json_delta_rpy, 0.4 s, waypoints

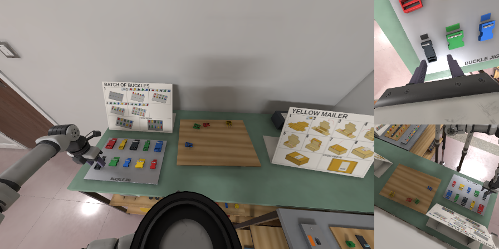R 537 431 56, -1 1 -100, -14 -99 -1, 50. Base. Camera 250 -1 626, 69 -1 -73, -2 -100 0

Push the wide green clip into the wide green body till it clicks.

{"arm": {"position": {"x": 35.7, "y": -154.8, "z": 15.2}, "rotation": {"roll": -0.4, "pitch": -0.2, "yaw": -27.8}}}
